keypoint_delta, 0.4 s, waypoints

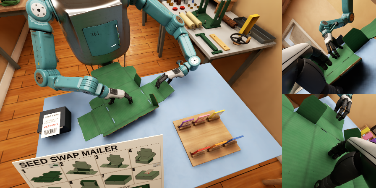R -116 654 398, 7 100 -1, 99 -6 14, 96, tips 19 -13 119, 21 99 125, 4 100 125. L 123 633 502, -50 82 -28, 71 57 40, 55, tips 15 -12 124, 21 -82 125, 4 -82 125. Base. Camera 667, 0 82 57, 100 0 0

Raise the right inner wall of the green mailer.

R503518499484494502485509500t499500501i500499500m498499502 L474474483503503501497498497t500501500i500500500m500500500 B500500500
